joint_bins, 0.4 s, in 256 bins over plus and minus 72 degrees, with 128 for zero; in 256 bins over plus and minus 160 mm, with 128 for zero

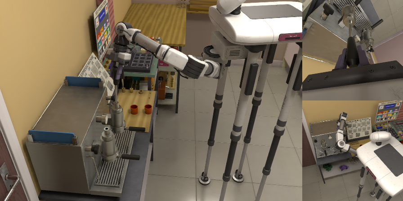R joints -58 115 72 92 87 103 99, 777 111 488, 27 27 -92, -71 70 0, 28. Torso joints 664. Base. Camera 782 1364 1211, -12 -81 -57, -99 15 0

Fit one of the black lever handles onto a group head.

131 125 130 120 125 129 134 0 128 128 128 128
